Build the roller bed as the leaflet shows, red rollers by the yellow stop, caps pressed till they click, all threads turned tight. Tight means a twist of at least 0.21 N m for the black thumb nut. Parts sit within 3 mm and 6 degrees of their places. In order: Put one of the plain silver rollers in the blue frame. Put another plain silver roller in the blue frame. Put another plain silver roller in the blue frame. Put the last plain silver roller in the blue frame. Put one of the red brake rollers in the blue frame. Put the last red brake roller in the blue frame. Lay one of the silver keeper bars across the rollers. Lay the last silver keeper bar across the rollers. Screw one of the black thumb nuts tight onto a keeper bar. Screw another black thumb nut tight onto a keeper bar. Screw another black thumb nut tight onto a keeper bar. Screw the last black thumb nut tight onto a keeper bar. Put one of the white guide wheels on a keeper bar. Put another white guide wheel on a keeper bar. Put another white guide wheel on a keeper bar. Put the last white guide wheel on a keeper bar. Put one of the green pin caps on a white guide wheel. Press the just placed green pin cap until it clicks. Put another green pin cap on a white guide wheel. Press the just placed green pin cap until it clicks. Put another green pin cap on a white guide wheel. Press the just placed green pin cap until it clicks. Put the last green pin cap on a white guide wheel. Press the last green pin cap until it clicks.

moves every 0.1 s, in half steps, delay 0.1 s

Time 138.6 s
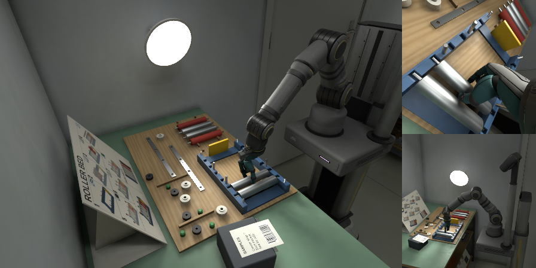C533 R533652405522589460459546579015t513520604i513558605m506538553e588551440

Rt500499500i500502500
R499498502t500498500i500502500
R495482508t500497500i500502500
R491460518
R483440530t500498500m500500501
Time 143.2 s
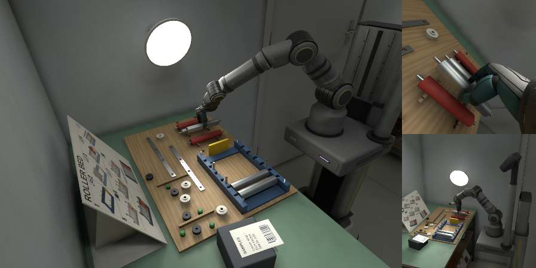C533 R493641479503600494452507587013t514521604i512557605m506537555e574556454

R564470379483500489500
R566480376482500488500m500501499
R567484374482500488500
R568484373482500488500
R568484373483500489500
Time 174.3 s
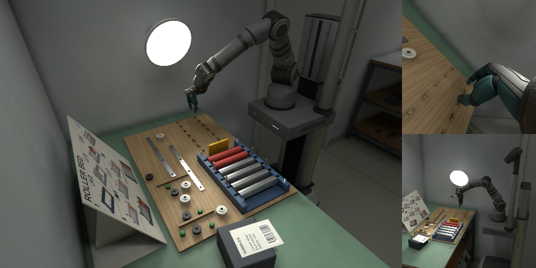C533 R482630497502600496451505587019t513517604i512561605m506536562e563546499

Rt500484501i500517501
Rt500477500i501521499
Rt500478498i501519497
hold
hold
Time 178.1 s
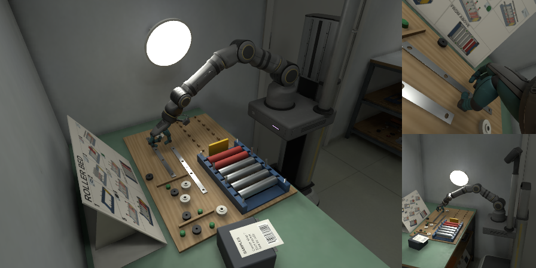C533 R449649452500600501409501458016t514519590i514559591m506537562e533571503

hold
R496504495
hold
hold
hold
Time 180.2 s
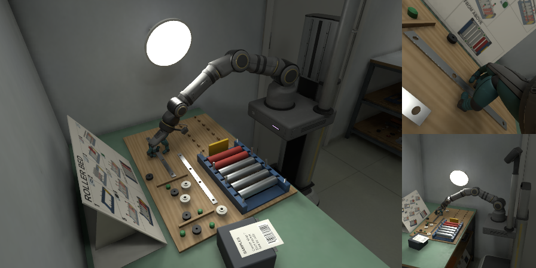C533 R447659449500600500413500451016t514519590i514559591m506537562e529580503

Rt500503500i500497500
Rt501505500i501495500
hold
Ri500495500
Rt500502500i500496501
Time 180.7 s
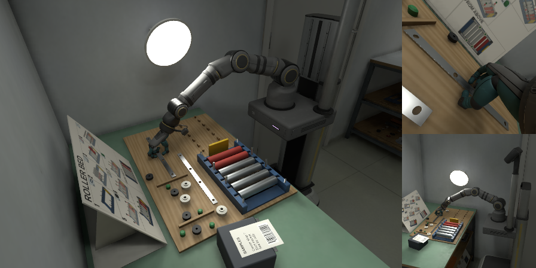C533 R447659449500600500413500451010t515523590i515555591m506537562e529580503

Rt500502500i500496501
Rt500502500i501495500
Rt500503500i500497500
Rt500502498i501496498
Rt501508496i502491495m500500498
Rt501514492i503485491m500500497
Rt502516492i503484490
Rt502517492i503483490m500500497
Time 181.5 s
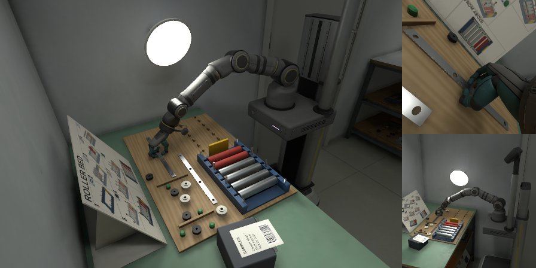C533 R447659449500600500413500451005t515526590i516551592m506537561e529580503

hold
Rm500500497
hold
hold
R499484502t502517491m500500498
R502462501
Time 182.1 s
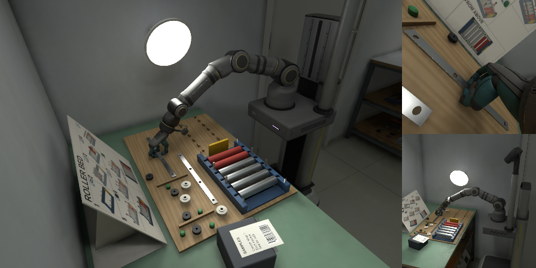C533 R447659449500600500413500451005t515526590i515551592m506537556e529580503

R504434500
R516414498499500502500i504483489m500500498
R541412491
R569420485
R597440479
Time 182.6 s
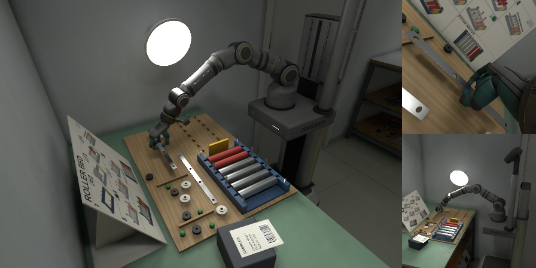C533 R451647448500600500413500451005t515526591i515551592m506537553e532572504

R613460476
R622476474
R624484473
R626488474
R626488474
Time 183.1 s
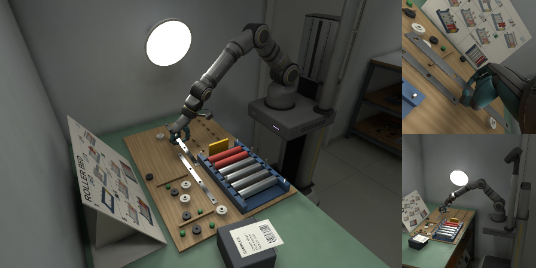C533 R473640443500600499413499451005t515526591i515551592m506537553e546555502

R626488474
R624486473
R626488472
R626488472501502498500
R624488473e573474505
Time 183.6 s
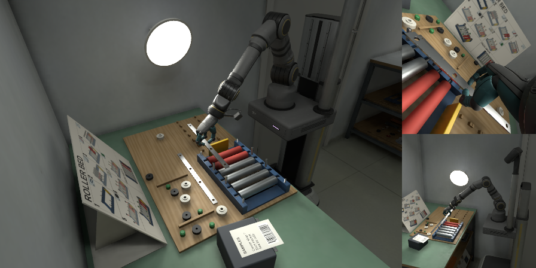C533 R498638438500600499413499451005t515526591i515551592m506537553e564546499

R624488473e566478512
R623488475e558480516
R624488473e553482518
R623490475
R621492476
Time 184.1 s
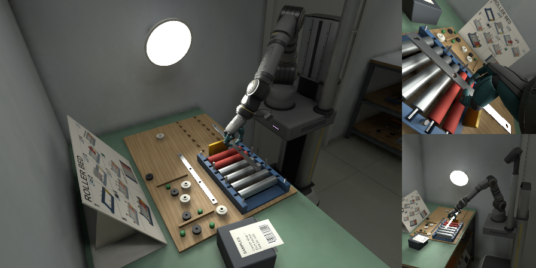C533 R523635432500600500413500452005t515526591i515551592m506537553e577542500

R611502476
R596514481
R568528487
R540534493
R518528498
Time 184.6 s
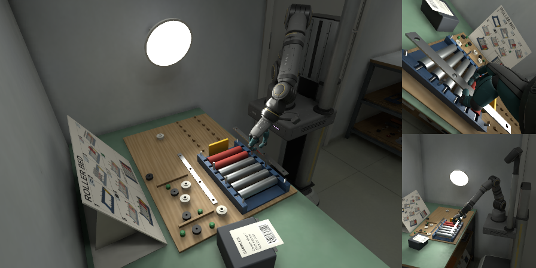C533 R543638428500600500413500452005t515526591i515551592m506537553e584541501

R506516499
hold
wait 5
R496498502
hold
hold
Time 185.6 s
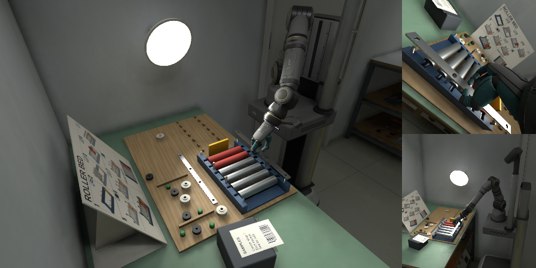C533 R544641428500600500413500451005t515526591i515551592m506537553e584542499

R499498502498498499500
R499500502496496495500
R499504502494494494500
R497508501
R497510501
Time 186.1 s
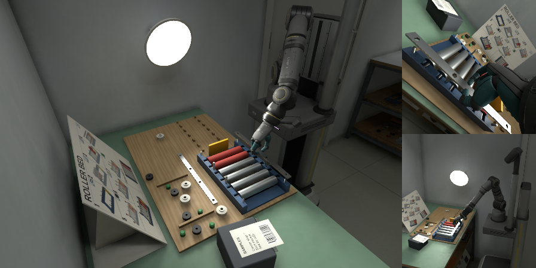C533 R544641428502600499413501450005t515526591i515551592m506537553e584541499

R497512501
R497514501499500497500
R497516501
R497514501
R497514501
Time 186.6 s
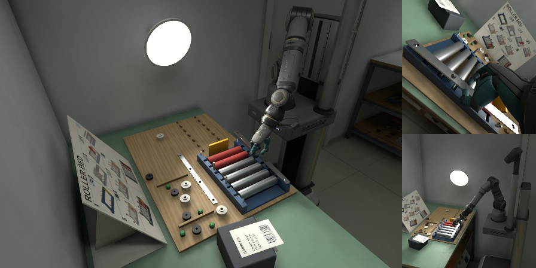C533 R544644428504600498414502449005t515526591i515550592m506537553e584542497

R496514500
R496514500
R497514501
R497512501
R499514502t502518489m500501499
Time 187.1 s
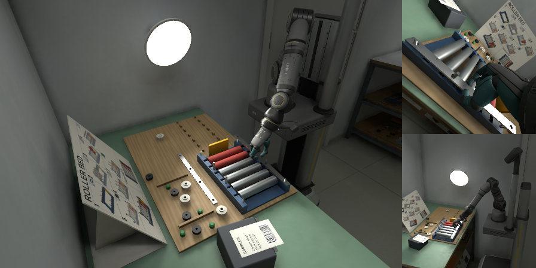C533 R544647428504600497414502449006t515525592i515550592m506537553e584543495

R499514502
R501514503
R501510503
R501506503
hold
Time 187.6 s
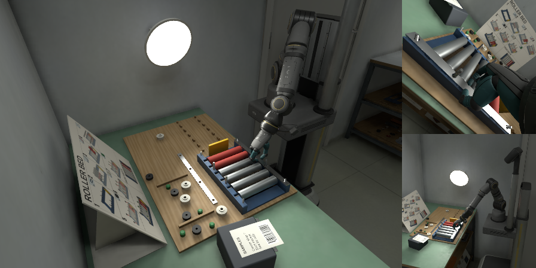C533 R544650428504600497414502449006t515525591i515550592m506538552e585544493

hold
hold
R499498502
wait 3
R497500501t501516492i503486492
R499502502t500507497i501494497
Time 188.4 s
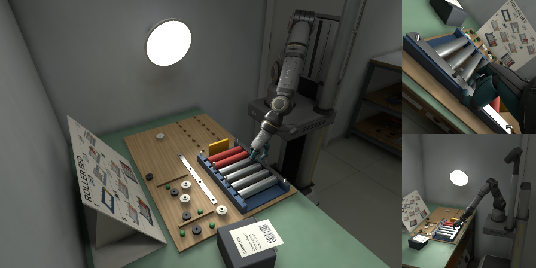C533 R544650428504600498414502449006t515525591i515550592m506538552e585544493

Rt500499500i500501500
hold
Rt500497500i500502500
Rt500497500i500502500
Rt499495500i499505499m500500501
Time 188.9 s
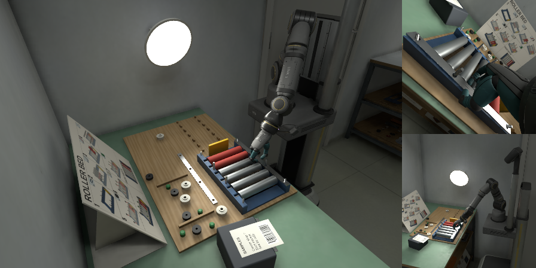C533 R544650428504600498414502449008t515524591i515552592m506538552e585545493

R497496501i499506499m500499504
R493476500t499498500m500500505
R485456497m500500505
R455442492t500499500i500502500m500500505
R422444488499502502500i500501500m500499504
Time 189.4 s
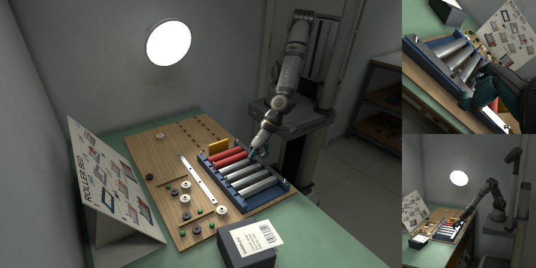C533 R544648428504600497414502449015t514520591i514558591m506538557e584544494

R389458483501502503500m500499504
R373472480
R364480479502502501500
R359484478501502503500
R358486477501502503500
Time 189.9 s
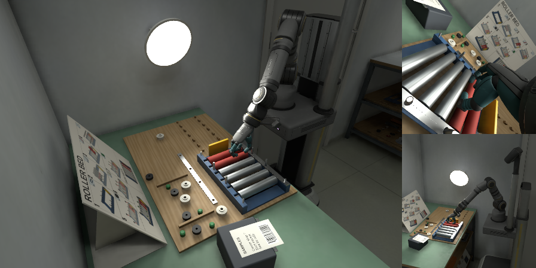C533 R524640424503600498413502450016t514519591i514559591m506536562e575545494

R359488478501502503500
R360496476501504503500
R364508479501504503500
R385538483
R411566487501502503500
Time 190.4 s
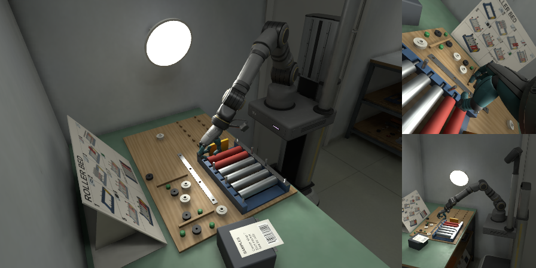C533 R496638419502600499412501452016t514519591i514559591m506536562e559554490

R446580491
R472574496
R491550499500500504500
hold
hold
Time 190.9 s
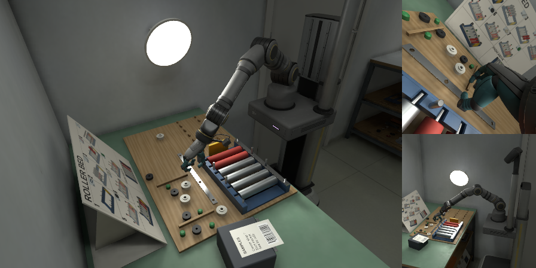C533 R485651418501600500412501453016t514519591i514559591m506536562e551565484

R500502500500500500500
hold
hold
hold
R502514501t500502499i500499499
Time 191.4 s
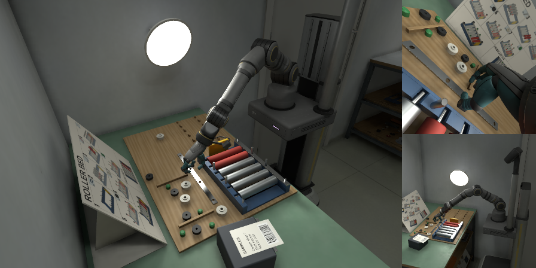C533 R484652417500600500412500453016t514519591i514559591m506536562e551566483

R502530501t500505499i501496499m500500498
R502542501t500502500i500499500m499500500
R499542502t500504499i500497499m500500499
R499530502t500499500i500501501m500500501
Ri500501501
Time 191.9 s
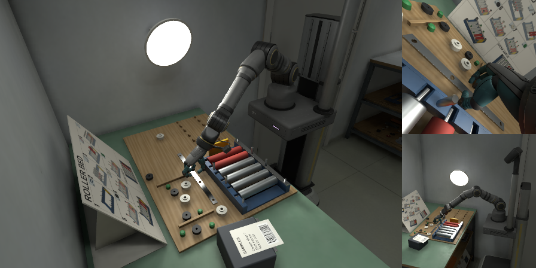C533 R485658417500600500412500453012t514522590i514557591m505536562e551568481

hold
Rt500501500i500498500
Rt500504500i500496500
hold
Rt500504500i500496500
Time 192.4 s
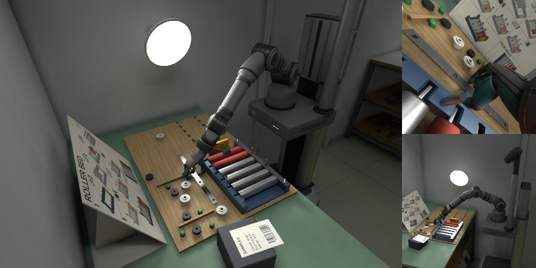C533 R485659417500600500412500453011t514523590i514556591m505536562e551569481

Rt500498500i501496500
Ri501496500
Ri500496501
Ri500496500
Rt500503499i500498499
Rt501510496i502492495m500500498
